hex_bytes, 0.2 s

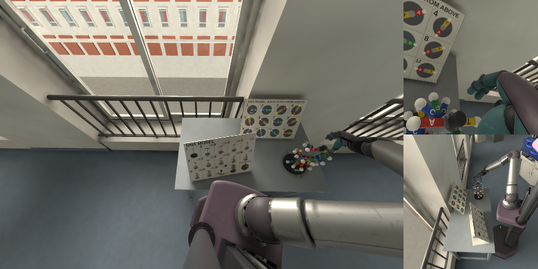R 642 613 300, 4 100 3, 49 -4 87, 77, tips 15 1 125, 24 93 126, 6 93 126, -10 41 66, -21 39 59. Base. Camera 922, 0 86 51, 100 0 0

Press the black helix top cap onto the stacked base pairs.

84D74C6198008008002FC800800800800800800800800800800800800800800800800800800
